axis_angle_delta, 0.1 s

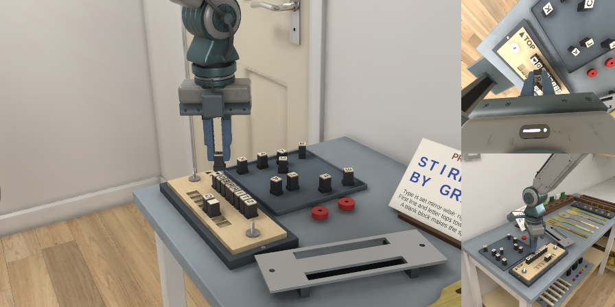R 527 51 97, 0 1 -100, 91 -42 -1, 14. Base. Camera 283 -721 440, 30 87 -39, 94 -34 -5

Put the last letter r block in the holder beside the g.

position: -2.8 -2.2 -0.3; rotation: 0.00 0.00 1.00 21.0; gripper: 0.0
base: 0.0 0.0 0.0
